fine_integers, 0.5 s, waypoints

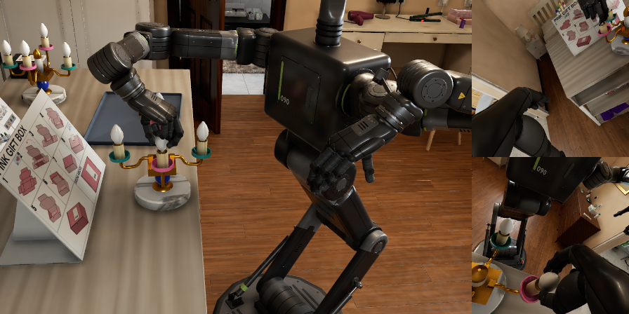R 418 -71 1105, -1 -3 -100, -80 59 -1, 27, tips 15 25 124, 24 67 125, 7 67 125, -10 40 65, -21 39 59. L 236 341 1183, 0 0 -100, -94 34 -1, 96, tips 15 12 123, 21 -106 124, 4 -106 125, -13 -107 122, -28 -104 102. Base. Camera 799 811 1652, -48 -70 -52, -84 54 5
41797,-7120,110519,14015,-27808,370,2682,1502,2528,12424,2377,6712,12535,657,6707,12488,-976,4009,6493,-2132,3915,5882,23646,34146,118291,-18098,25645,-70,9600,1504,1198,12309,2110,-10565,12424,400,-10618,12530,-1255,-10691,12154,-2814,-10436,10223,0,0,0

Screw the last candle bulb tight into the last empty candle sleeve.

41797,-7120,110519,4133,-30901,530,1182,1508,3384,12214,2335,6459,12437,652,6346,12422,-966,3998,5906,-2080,3918,5466,23596,34137,118304,-18095,25642,-75,9600,1501,1197,12309,2111,-10565,12424,400,-10618,12530,-1256,-10691,12154,-2816,-10436,10223,-30,23,5
